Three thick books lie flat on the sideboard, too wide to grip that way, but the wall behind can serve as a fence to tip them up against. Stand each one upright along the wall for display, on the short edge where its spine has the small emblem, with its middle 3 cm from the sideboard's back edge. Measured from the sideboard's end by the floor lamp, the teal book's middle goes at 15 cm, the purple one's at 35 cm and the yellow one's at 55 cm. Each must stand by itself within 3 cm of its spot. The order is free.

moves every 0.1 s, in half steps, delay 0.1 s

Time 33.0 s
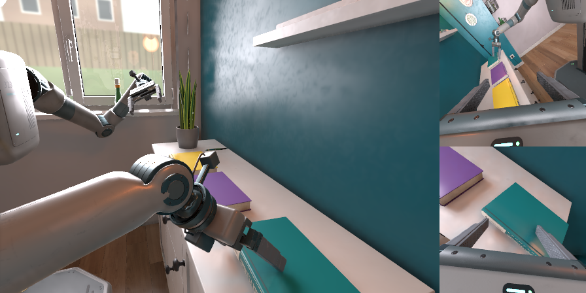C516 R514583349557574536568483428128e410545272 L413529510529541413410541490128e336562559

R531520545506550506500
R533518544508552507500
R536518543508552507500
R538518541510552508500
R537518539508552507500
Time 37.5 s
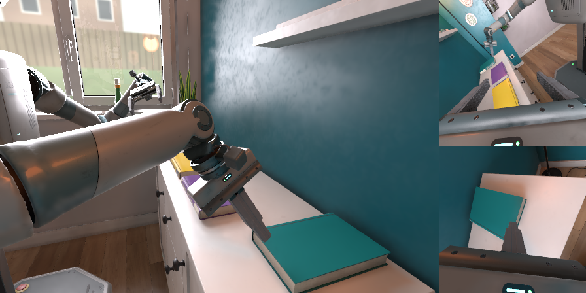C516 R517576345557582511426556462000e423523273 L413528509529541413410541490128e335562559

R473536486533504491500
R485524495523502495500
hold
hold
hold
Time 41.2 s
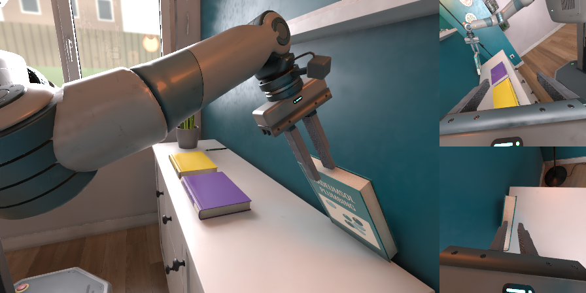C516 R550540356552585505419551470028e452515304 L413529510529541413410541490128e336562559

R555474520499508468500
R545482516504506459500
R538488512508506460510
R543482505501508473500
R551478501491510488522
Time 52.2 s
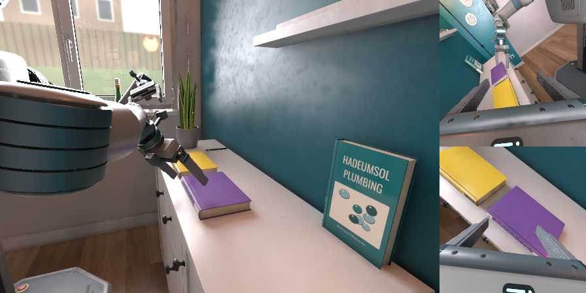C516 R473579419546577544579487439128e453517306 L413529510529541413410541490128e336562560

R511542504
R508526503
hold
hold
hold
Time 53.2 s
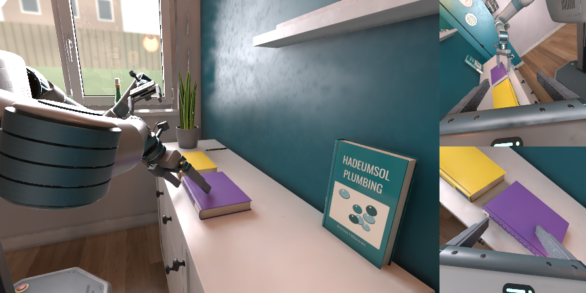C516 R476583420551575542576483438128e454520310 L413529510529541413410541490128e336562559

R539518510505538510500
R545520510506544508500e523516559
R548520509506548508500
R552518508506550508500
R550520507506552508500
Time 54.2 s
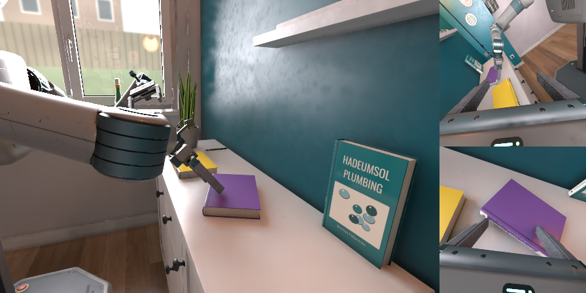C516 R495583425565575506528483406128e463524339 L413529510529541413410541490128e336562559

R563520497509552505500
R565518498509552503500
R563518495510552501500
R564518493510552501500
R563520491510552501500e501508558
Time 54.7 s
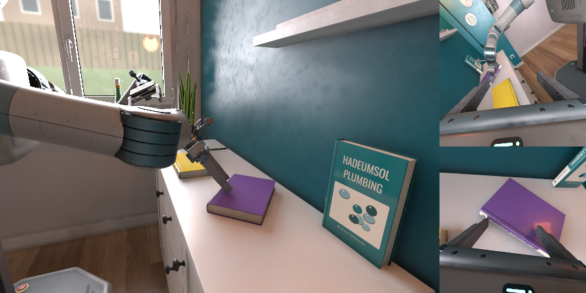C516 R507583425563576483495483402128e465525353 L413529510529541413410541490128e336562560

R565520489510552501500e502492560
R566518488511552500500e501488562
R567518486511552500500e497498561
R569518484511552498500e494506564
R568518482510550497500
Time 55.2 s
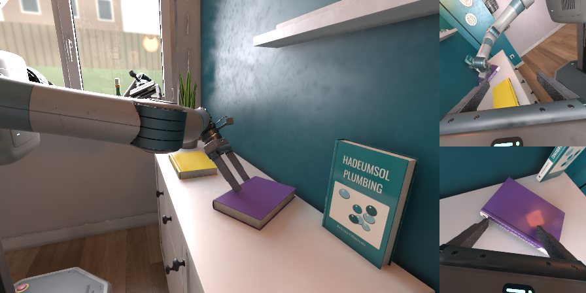C516 R520583425554576464462483409128e465522368 L413529510529541413410541490128e336562560

R566518481510550495500
R564516482510548495500
R564512482510548495500
R552500485510542495500
R532480488
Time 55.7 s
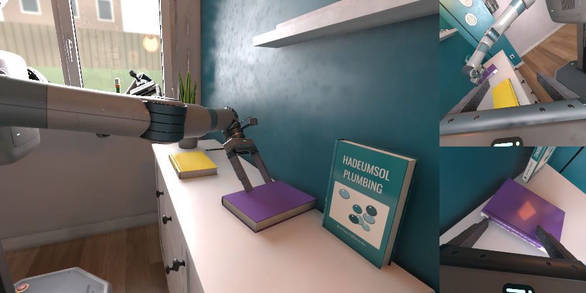C516 R533583422539576448434483427128e461521388 L413529510529541413410541490128e336562560

R513454494
R499422497508506494500
R486414497515504493500
R476432491524506492500
R468458478534506489490
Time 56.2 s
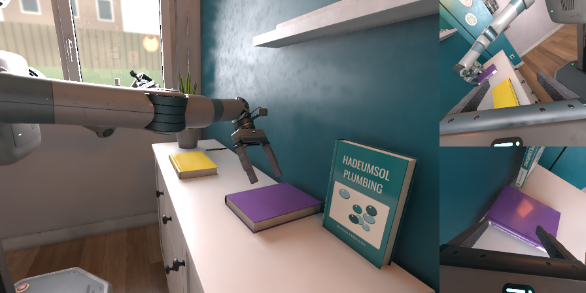C516 R535572421537578450427491432128e463514382 L413528510529541413410541490128e335562560

R458476464541508487500e521494359
R447486451543508486468e513498343
R436492441543508488500e502504335
R426498433542506490465
R421506429542506490500
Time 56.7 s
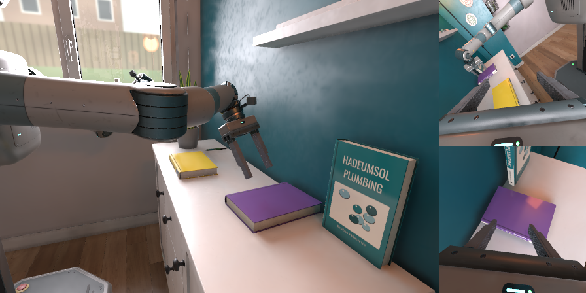C516 R525567413544585472424518437072e466515348 L413528510529541413410541490128e335562560

R420512427545506488466
R422518427545508488500
R424524428542508490476
R429530432542508490500
R436536441542506490500
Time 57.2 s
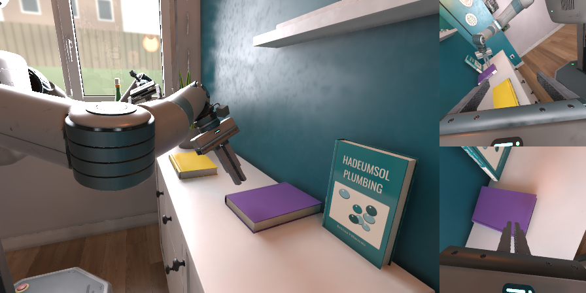C516 R509570398551586497425543450000e456523314 L413529510529541413410541490128e335562560

R445540451543506488500
R456542463540506489500
R468540478536506489500e438524418
R479534488529504491500e454516445
R489520496
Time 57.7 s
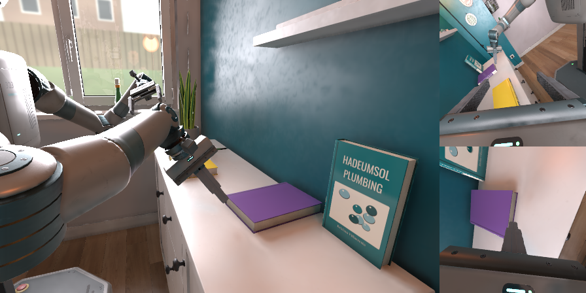C516 R499579389559578519428562469000e441529292 L413528510529541413410541490128e335562560

hold
hold
hold
R515518493
R532534488
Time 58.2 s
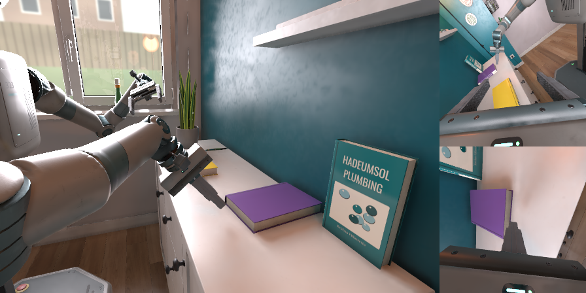C516 R499581389560576523429564473000e440530291 L413529510529541413410541490128e336562560

R545536493
R545522505
R539508520
R532500530
R528498535
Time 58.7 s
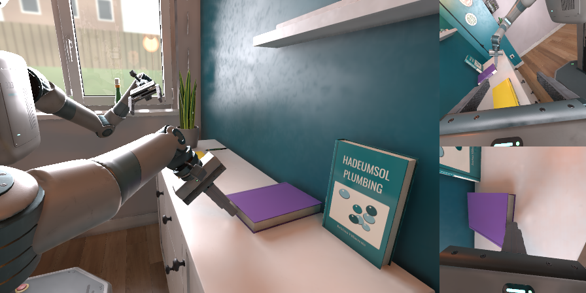C516 R508586390560577522428564473000e442533294 L413529510529541413410541490128e335562560

R528498535
R524498528e521502531
R519496517
R514488507
R512478502
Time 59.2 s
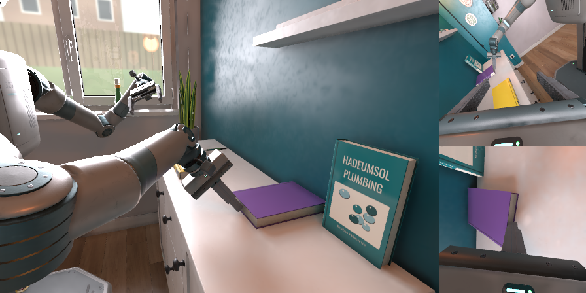C516 R511586396559577523428563472000e445533299 L413528510529541413410541490128e335562560

R511460500
R511440500
R515422501501502498500
R520412503500500500500
R525402507499500502500e523454519
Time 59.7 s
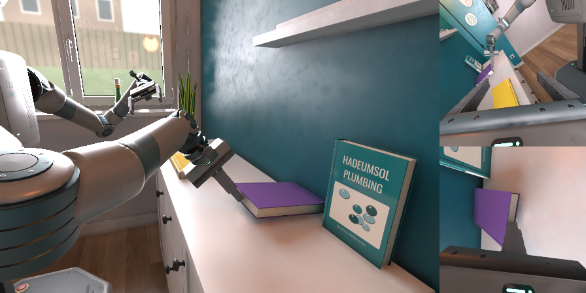C516 R512576396558578522427562472000e447529300 L413528510529541413410541490128e336562559

R533398510499500504514e529446527
R536398513497502508500
R543402515497502509523
R547416517492504512500
R555424519485506512500
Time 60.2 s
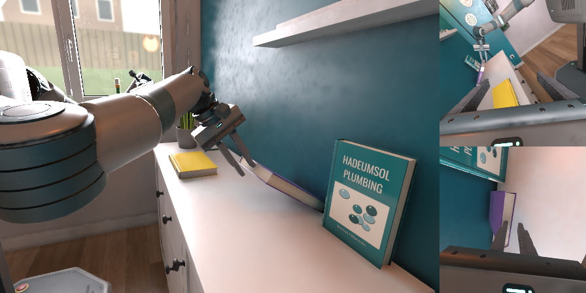C516 R518554398553583519423556471027e453517307 L413528510529541413410541490128e336562559

R564428523480510508500
R572430526480512501500
R573440526482512496500
R570452525486510491500
R562466522492510480500
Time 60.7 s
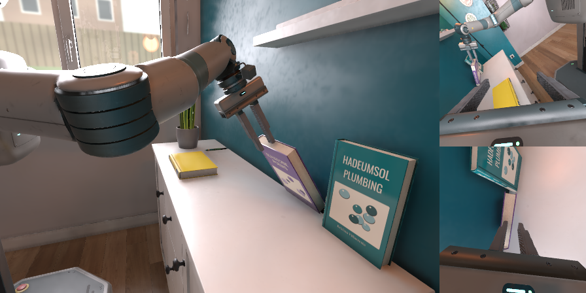C516 R532540403552585504419551470028e462508326 L413529510529541413410541490128e336562560

R555474518499508468500
R546484514504506459500
R541488510508504458510e498518493
R545484505501506473500
R549476500491510488512
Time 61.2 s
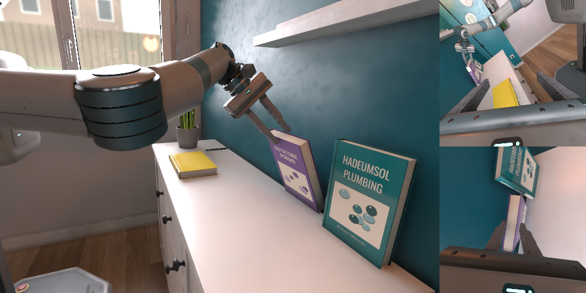C516 R542536406571570502433569474038e463509329 L413529510529541413410541490128e335562560

R549476500482516504500
R538482501472520513500
R526496499469520516500
R516506497466518518500
R513518494464518517500
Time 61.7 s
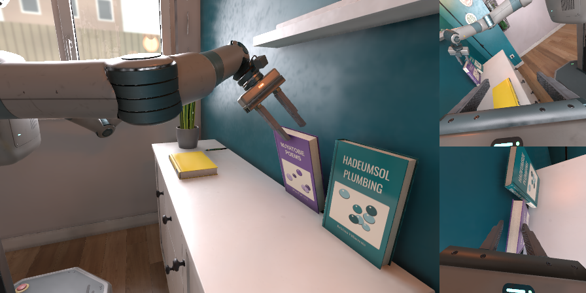C516 R550534407564574480424558471050e466502347 L413529510529541413410541490128e335562560

R512524496464518517503
R512530496464516517500
R512530496465514515500
R510528495465512515500
R508524494465510515495
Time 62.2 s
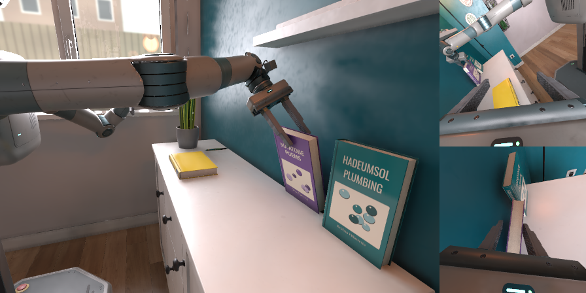C516 R553540406550573453414539468053e465500372 L413529510529541413410541490128e335562560

R501516496474506514500
R497508497485502512500
R495502496
R496500494
R498498495500500500500
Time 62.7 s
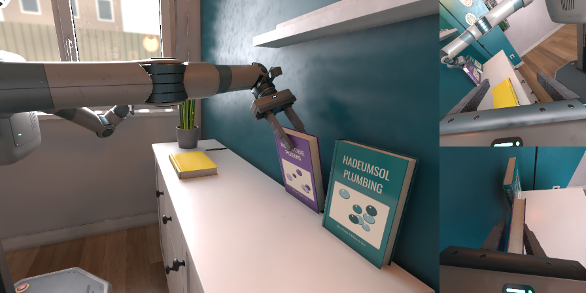C516 R553543406543570443410528466048e463500384 L413529510529541413410541490128e335562560

R497498497500500500460
R499498497500500500460
R498498499500500500460
R497500497500500500490
R497500497500500500490
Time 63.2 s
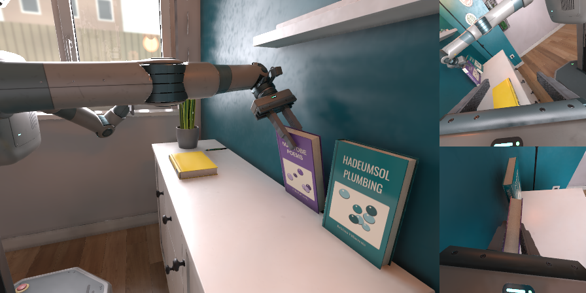C516 R554543406543570443410528466032e463500385 L413529510529541413410541490128e335562560

R497500497500500500490
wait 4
R493486495499500502500
R490474492498500506500
R485472488497500509500
R484472486496500511500
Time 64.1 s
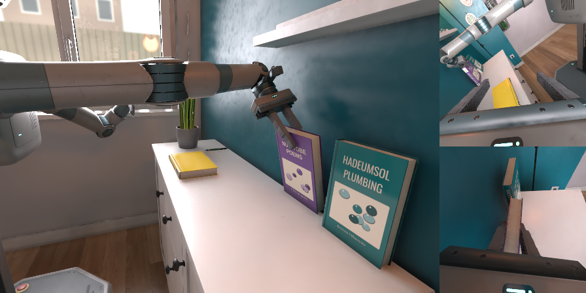C516 R553541405540571442409524466032e463499385 L414529510529541413409541490128e335562560

R483482488497500509500
R487490489497500508500
R490500492
R493506495
R495508496499500497500
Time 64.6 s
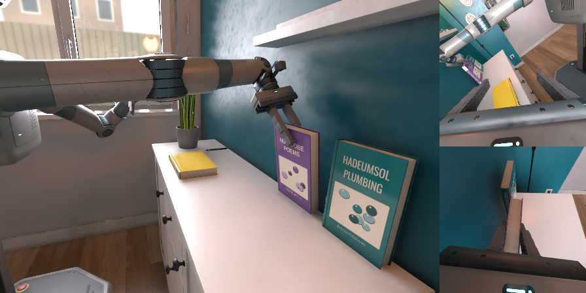C516 R551541404536572441408518465032e462498386 L413529510529541413410541490128e335562560

R498510495501500498510
R497506497501500498508
hold
hold
R499502496500500500505
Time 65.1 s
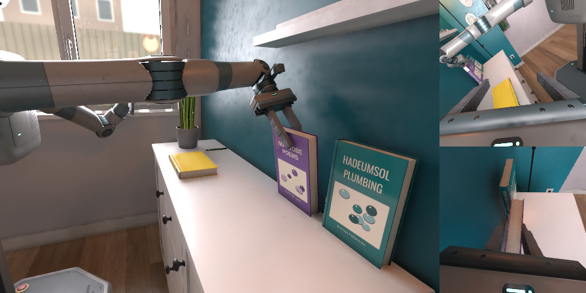C516 R551542404537572441408519465040e463499386 L413529510529541413410541490128e335562560

R508492501502500494500
R516482504504500489500
R521474506505500485500
R523474506506500483500
R521474506505500485500
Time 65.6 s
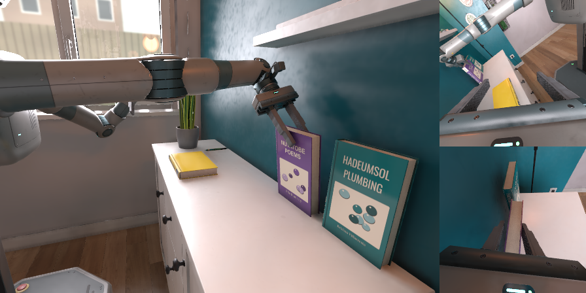C516 R554539405542570443410526466045e462498386 L413529510529541413410541490128e335562560

R521476507507500486500
R519478507505500485500
R518480504505500487500
R510484501503500491500
R503488499
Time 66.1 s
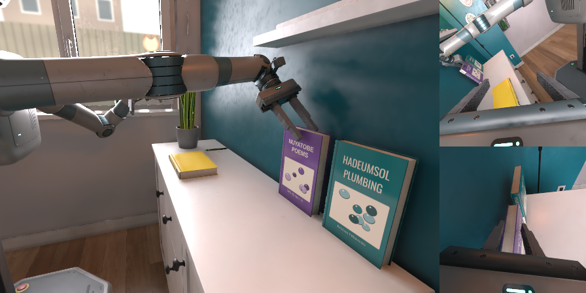C516 R559535406549568445413536467045e462496387 L413529510529541413410541490128e335562560

hold
R497496497
hold
hold
hold
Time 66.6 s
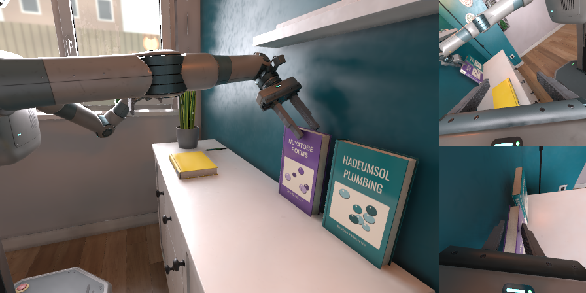C516 R559534407549568445413537467045e462496387 L413529510529541413410541490128e335562560

hold
R496500494
R494500494
hold
hold
hold
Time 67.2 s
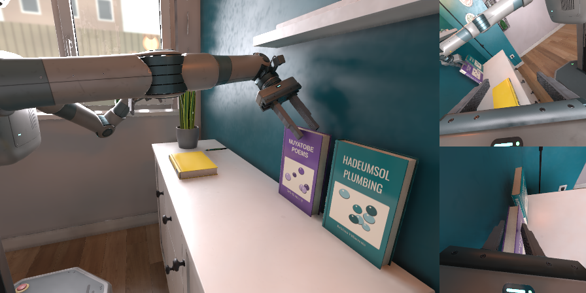C516 R559534406549568445413537467045e462496386 L413529510529541413410541490128e335562560

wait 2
R497488497502500494507
R495478496504500489513
R494468494507500481500
R487464493508498477500
R468466499504488484500e511478423
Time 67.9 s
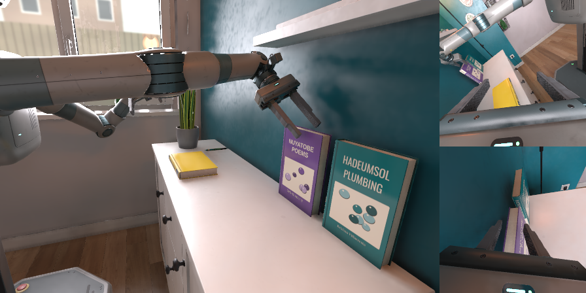C516 R558531406554565447416544468058e464495378 L413529510529541413410541490128e335562560

R445472506498478495500e508472418
R431482514490466503500e506474419
R428494523485460505504
R430502535483456507500
R427506544483456507509
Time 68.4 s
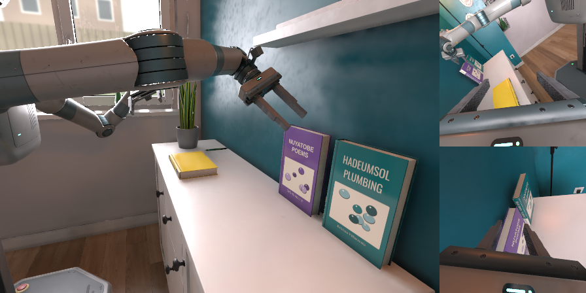C516 R547526409567561457426545450062e465490360 L413529510529541413410541490128e335562560

R422510553484456509500
R417514560485456507509
R413518566485454507500
R409520570483454507508
R408524573483456507500
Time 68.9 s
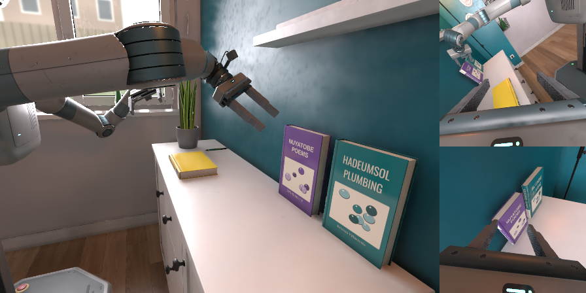C516 R530529422576560474446535423087e465490355 L413529510529541413410541490128e335562560

R405528576483456507509e500500523
R401532581485456507500e500498530
R398534583485454507509
R398534584485454507500
R398538583483456507508
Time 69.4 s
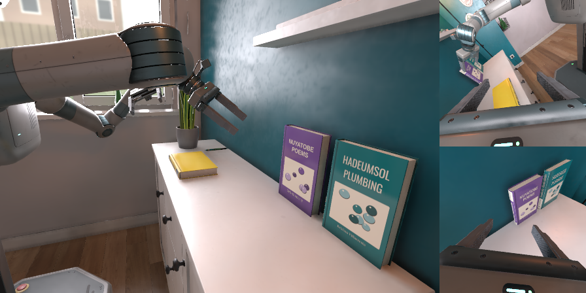C516 R509535439579561492474522406105e465490361 L413529510529541413410541490128e335562560

R398540584483456507500
R398542584483456507509e496508558
R398542583485454507500e494508557
R402544579485454507506e493506555
R403546576485454507500
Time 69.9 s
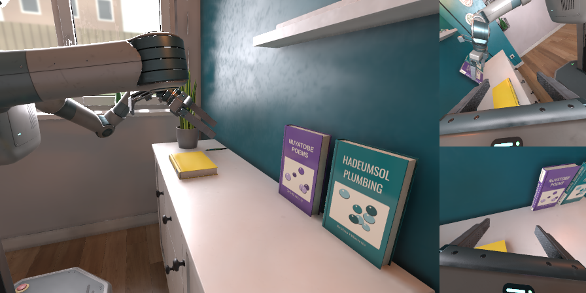C516 R488544458576564510505509401128e465492372 L413529510529541413410541490128e335561560

R406546573483454507500
R407546569483456507500
R411548564485456507500
R415548559485456507500e492514542
R420548552485454507500
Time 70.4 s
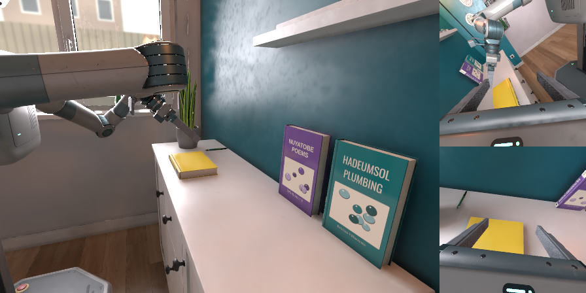C516 R468555473567570525538497407128e463495383 L413529510529541413410541490128e335562560

R427548544485454507500
R432548537485454507500
R439548527485454505500
R444544520485456505500
R456540510485460505500e501506498
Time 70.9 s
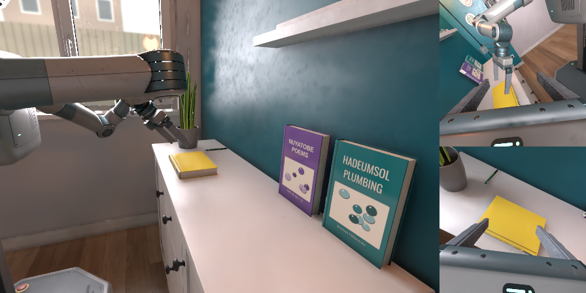C516 R454566482553576537567490426128e462498387 L413529510529541413410541490128e336562560

R467532503488468504500
R481518500492480504500
hold
hold
hold
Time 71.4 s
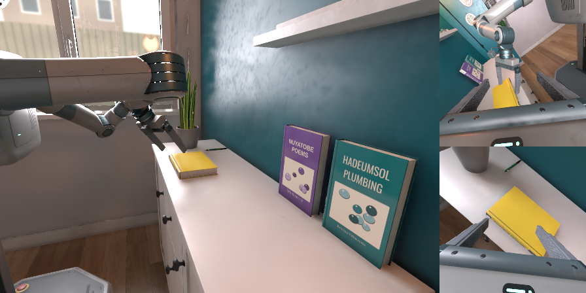C516 R448571483544580540579487440128e462498386 L413529510529541413410541490128e335562560

hold
hold
R501498496
hold
hold
R501498498
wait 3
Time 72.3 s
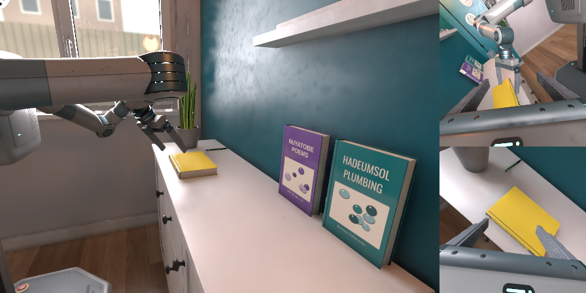C516 R449571483544580540579487440128e462498386 L413529510529541413410541490128e335562560

R497524501
R497550503
R504566506
R513564507e500546506
R517552506e499536504
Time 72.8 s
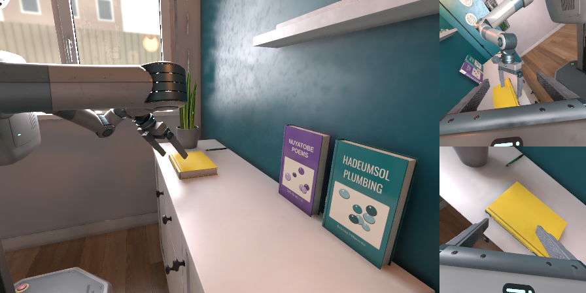C516 R450580485544580540579487440128e462505387 L413529510529541413410541490128e336562560

R512542502e500530500
R506526500e500518500
Re502520494
hold
hold
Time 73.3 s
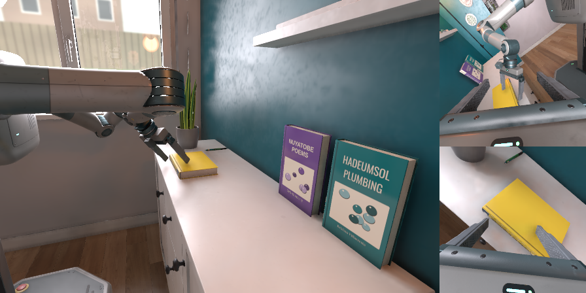C516 R451583485547579539578483440128e462507389 L413529510529541413410541490128e336562560

L503498499
hold
R510520497505506510500
R518520496505516510500
R529520491505528510500
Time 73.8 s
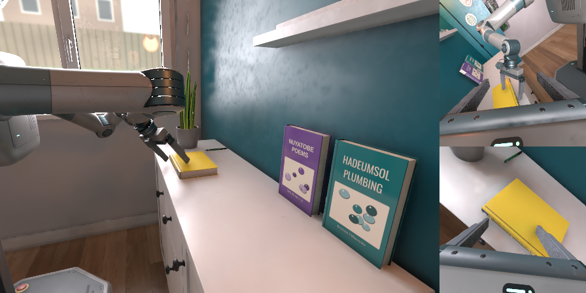C516 R451583485549579537576483437128e461507391 L413529510529541413410541490128e336562560

R536520488505538510500
R544520484506546508500
R548520483506550508500e491526518
R549520481506554508500e491524518 Le499500497
R549520481507554509500e491526520
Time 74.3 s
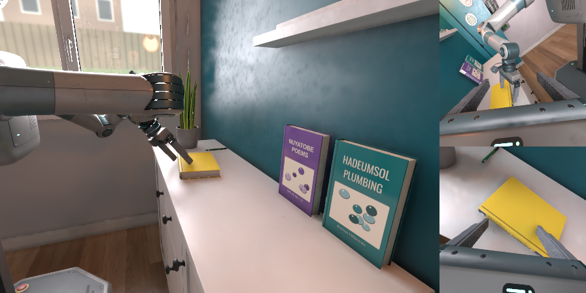C516 R459583484557579523556483419128e460509396 L413528510529541413410541490128e335561559

R552520480508554507500e491532518
R554520481508554507500e493528514
R557520478508554507500
R556520475509554505500
R557522476509554505500
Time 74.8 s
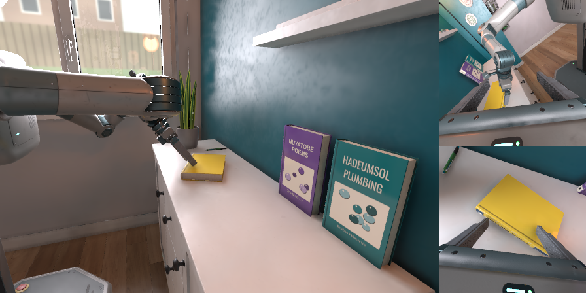C516 R469583481561579502526483405128e457511402 L413529510529541413410541490128e336562559

R558520474509552503500
R561520473511552504500
R561520471512552502500
R562520469512552502500
R558520468510552501500
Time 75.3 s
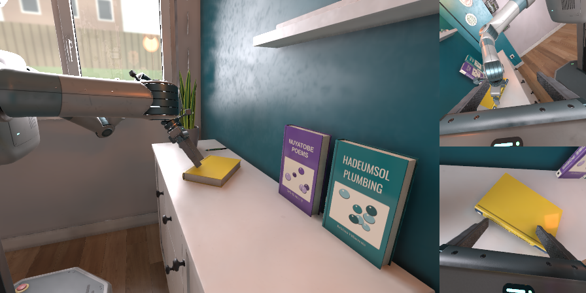C516 R480583477559579481492483402128e454514407 L413529510529541413410541490128e336562559

R557520465510552501500
R558520463511552500500
R562520463511550498500
R567520462511550498500
R569520461510550497500
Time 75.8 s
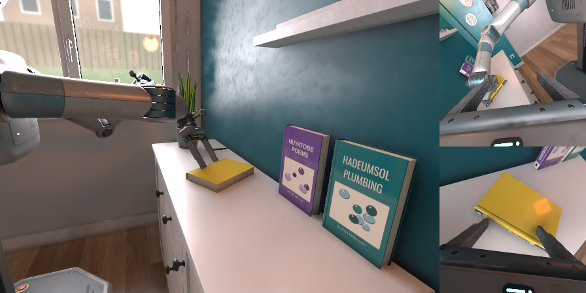C516 R491583471548579463459483410128e451516412 L413529510529541413410541490128e336562559

R570520459510550495500
R571518457510550495500
R571512455508550494500
R560500462509542493500
R539478474
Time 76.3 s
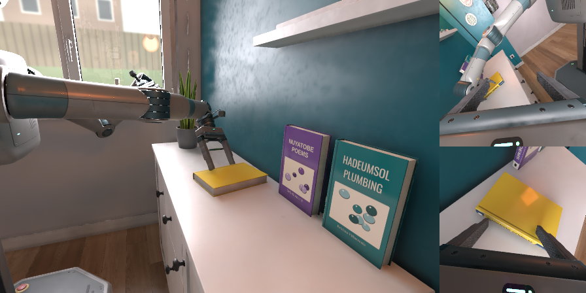C516 R504583464533579449432483429128e444517422 L413529510529541413410541490128e336562559

R517452489509514493500
R501420496508506494500
R488416498513504494500
R479434493522504491500 L496498499
R472460484530506487490e560466396
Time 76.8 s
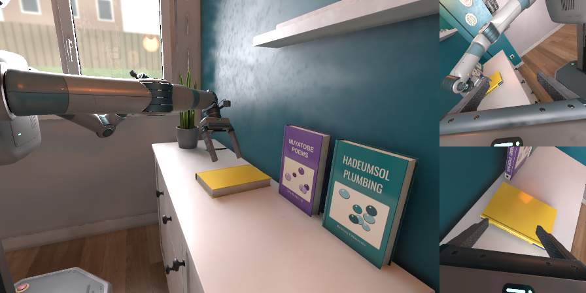C516 R505571463534582454427492432128e450509414 L413528510529541413410541490128e336562559

R464476470536506487500e562460380 Le503502499
R453486458536508487463e556454373
R441490445538508488500e551468363
R432496435540508489466e543486360 L497498497
R423504430540508489500
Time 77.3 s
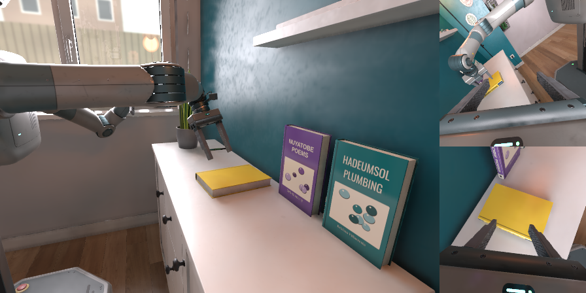C516 R495567454542587475425518437058e463502386 L413529510529541413410541490128e336562560

R421508425540508489465
R420514427541508487500
R424518428541508487475
R431526437538508490500e503556397
R440526449533506491500e494606411
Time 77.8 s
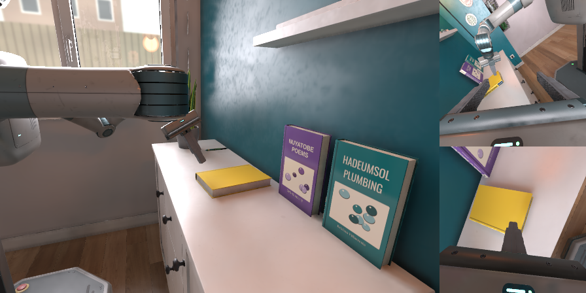C516 R479570440551586499425543450000e467508358 L413528510529541413410541490128e336562560

R450530457531506492500e480654425
R455534459534508489500e462686427
R461540461536508488500e448682426
R470542470534508487500e443656435
R479538482527506489500e448618450
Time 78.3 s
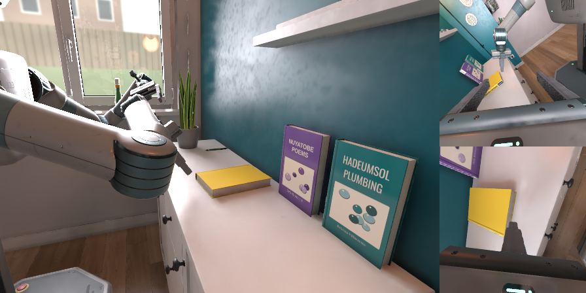C516 R470578432557580518427560467000e459542342 L413529510529541413410541490128e335562560

R490524492517504493500e466570471
R495512496
hold
hold
hold
